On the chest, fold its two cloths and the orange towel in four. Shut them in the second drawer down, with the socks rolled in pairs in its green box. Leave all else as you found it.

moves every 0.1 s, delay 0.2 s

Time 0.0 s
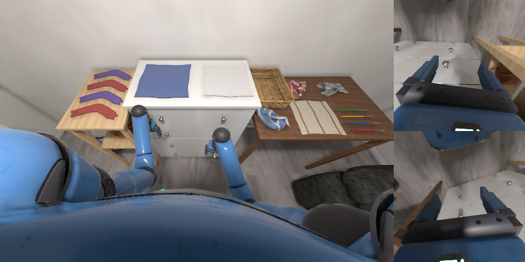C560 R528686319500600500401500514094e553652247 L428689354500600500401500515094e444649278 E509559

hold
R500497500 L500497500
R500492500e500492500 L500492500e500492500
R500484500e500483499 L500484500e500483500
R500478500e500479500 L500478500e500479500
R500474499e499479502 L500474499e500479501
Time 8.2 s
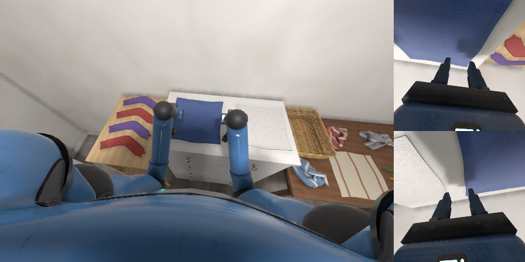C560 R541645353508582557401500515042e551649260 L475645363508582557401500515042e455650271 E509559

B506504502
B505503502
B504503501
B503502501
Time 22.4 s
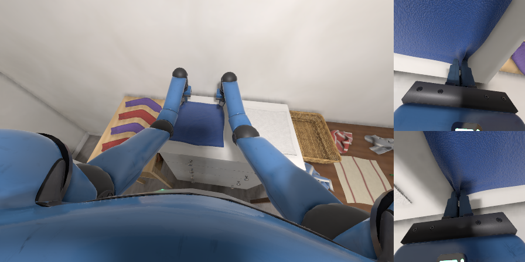C560 R541667401501598517401499513008e549615312 L481667409503598518401501513009e463621322 E509559

R497470488502500498500 L499470489502500500500
R498471485502500499500 L498471485503500500500
R498474484504500499500 L497474483504500500500
R497477483505500499500 L497476483505500500500
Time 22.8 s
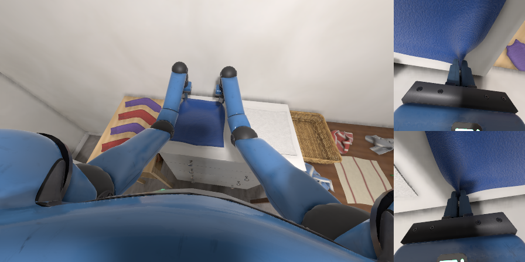C560 R540656397504598519401501513008e547618308 L481655405503598520401500513009e464623319 E509559

R496480480506500499500 L496479481506500499500
R496481478507500499500 L496481478507500499500
R496482476508500499500 L496483476508500499500
R496484475509500499500 L496484474509500499500
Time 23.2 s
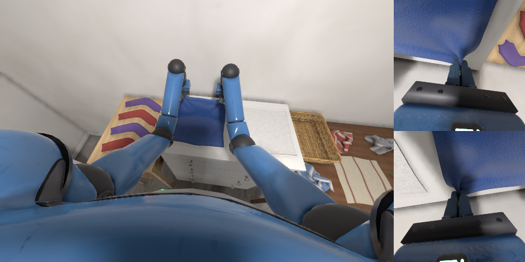C560 R539646390505596527401501513008e547624303 L480646399503596527401500513009e463628314 E509559

R496488474509500498500 L496487474510500499500
R496490474510500498500 L496490474510500499500
R496492474510500498500 L495493473510500499500
R496494473510500498500 L495494473511500499500
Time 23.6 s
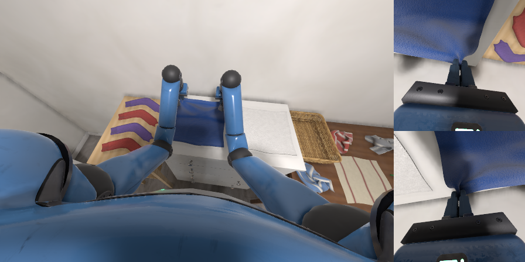C560 R537639380506592540401501513008e546633293 L478639388505591540401500513009e461636304 E509559

R496496473511500499500 L496495473511500499500
R496497472511500499500 L495497472510500499500
R496499472510500498500 L495500472510500499500
R496502472509500498500 L495502472510500498500
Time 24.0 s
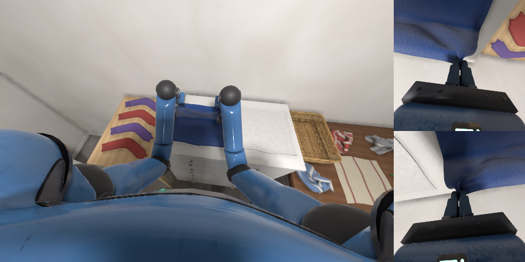C560 R535636368508583554401501514008e545642279 L476636375507583555401500513009e459645289 E509559

R495504472509500498500 L495504472510500498500
R496505473510500498500 L496506473509500499500
R496508473510500499500 L496508473509500499500
R496510474509500499500 L495510474509500499500
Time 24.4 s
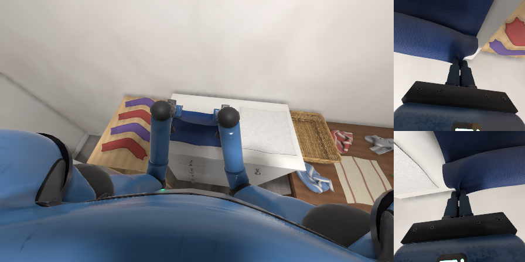C560 R533637354510573568401501514008e548650257 L474637361509572569401500513009e453652264 E509559

R497512475509500499500 L496512475509500499500
R497514476508500499500 L496515476509500499500
R497517478507500498500 L496517477508500499500
R497519479507500499500 L496519479507500499500
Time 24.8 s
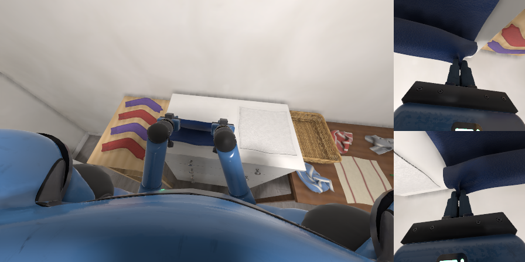C560 R531641344511563577401501514008e554652242 L472641351510563577401500513009e447652246 E509559

R497522481506499499500 L496522481506500499500
R498523483505499499500 L497523483505500499500
R499519488504500499500 L498518488505500500500
R499514492503500500500 L498514492
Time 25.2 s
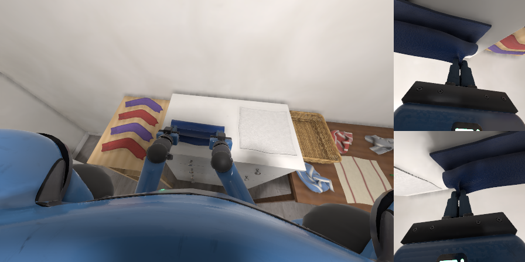C560 R530650334512555583401501513008e565651226 L471650342511555583401500513009e438646223 E509559

R500508497 L499508497501499500500
R500503499
L500500500500500500500
hold
